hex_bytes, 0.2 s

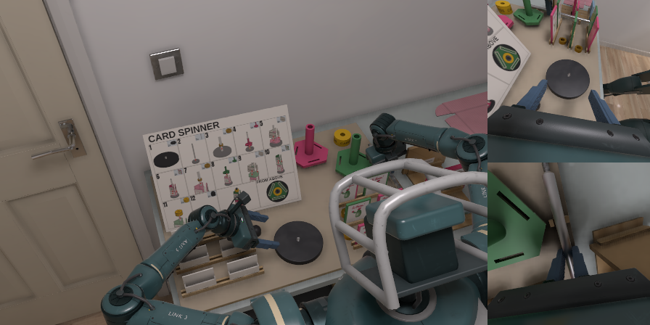R 382 1169 1047, 21 97 7, 93 -22 29, 15. L 0 1092 775, 75 61 24, 29 1 -96, 80. Base. Camera 1202, -4 73 69, 100 6 0

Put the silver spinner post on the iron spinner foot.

7FE7F97FE800800800FFF80080080080080080045D800800800
